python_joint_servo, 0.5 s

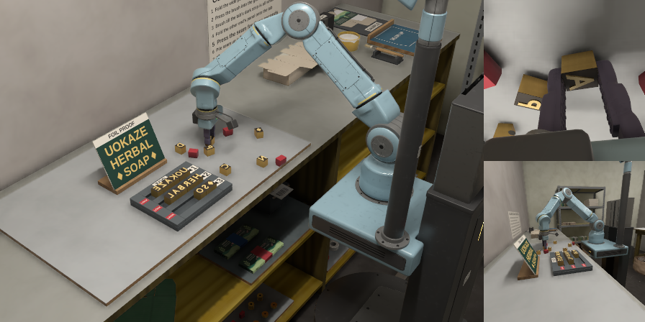R joints 1 45 34 95 -47 58 12, 570 194 36, 0 0 -100, 32 -95 0, 26. Torso joints 439. Camera -496 1366 1064, 51 -64 -57, -78 -62 0
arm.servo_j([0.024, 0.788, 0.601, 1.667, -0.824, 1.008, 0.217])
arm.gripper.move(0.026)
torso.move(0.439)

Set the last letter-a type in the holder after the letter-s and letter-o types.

arm.servo_j([0.030, 0.719, 0.632, 1.640, -0.799, 1.111, 0.131])
arm.gripper.move(0.000)
